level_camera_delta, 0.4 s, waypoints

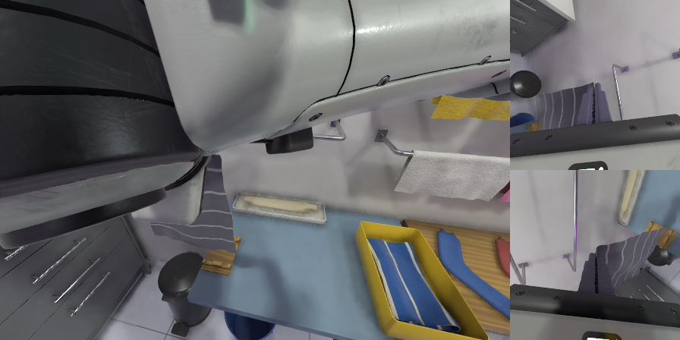R -83 140 276, -12 50 86, -12 85 -51, 2. L -272 139 322, -23 47 85, 13 -85 51, 2. Base. Head 0 32. Camera 575, 0 53 85, 100 0 0

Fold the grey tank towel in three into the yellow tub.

R501500500500499500499 L501501499500500500498 B500500382
